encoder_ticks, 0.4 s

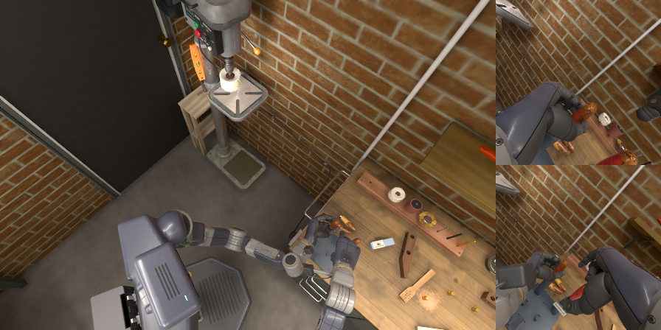R joints 30 91 -56 80 82 -67 3, 598 -42 267, 24 25 -94, 66 67 34, 47, tips 15 4 124, 15 89 125, 6 43 74, -10 40 66, -22 39 60. L joints -19 45 -27 79 -57 -83 144, 657 39 181, 98 -15 -14, -15 -99 0, 18, tips 15 -29 124, 21 -61 125, 4 -63 125, -13 -63 122, -28 -60 109. Torso joints 519. Base. Camera 252 -101 1295, 14 41 -90, 93 -36 -1
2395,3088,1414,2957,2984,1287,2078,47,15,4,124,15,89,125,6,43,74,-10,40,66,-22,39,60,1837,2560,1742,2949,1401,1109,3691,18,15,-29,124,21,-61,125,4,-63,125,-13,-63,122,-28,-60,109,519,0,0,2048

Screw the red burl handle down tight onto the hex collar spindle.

2395,3088,1414,2957,2984,1287,2078,47,14,4,124,15,89,125,6,43,74,-10,40,66,-21,39,60,1836,2560,1743,2949,1401,1109,3691,0,19,-68,106,20,-40,117,4,-53,120,-12,-58,120,-28,-58,109,519,0,0,2048
